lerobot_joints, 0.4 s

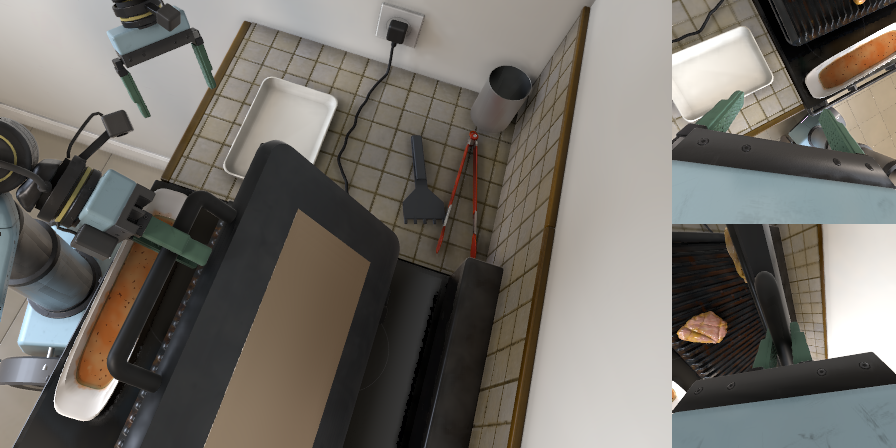R joints 59 34 -52 123 16 -107 -24, 525 -198 333, 82 -22 -53, 51 -15 85, 19. L joints 105 49 -125 122 72 -35 27, 424 130 171, 30 -43 -85, -81 -59 1, 106. Torso joints 451. Camera 646 -389 883, 6 40 -92, 100 4 8
{"right_j1.pos": 59.0, "right_j2.pos": 34.4, "right_j3.pos": -51.6, "right_j4.pos": 123.4, "right_j5.pos": 15.6, "right_j6.pos": -106.9, "right_j7.pos": -23.9, "right_grip.pos": 17, "left_j1.pos": 105.0, "left_j2.pos": 48.7, "left_j3.pos": -124.6, "left_j4.pos": 122.2, "left_j5.pos": 71.6, "left_j6.pos": -35.5, "left_j7.pos": 26.9, "left_grip.pos": 96, "t1.pos": 450.5}

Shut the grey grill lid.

{"right_j1.pos": 58.3, "right_j2.pos": 34.3, "right_j3.pos": -51.3, "right_j4.pos": 124.0, "right_j5.pos": 16.7, "right_j6.pos": -107.7, "right_j7.pos": -23.5, "right_grip.pos": 1, "left_j1.pos": 105.1, "left_j2.pos": 48.8, "left_j3.pos": -124.6, "left_j4.pos": 122.3, "left_j5.pos": 71.5, "left_j6.pos": -35.6, "left_j7.pos": 27.1, "left_grip.pos": 96, "t1.pos": 450.3}
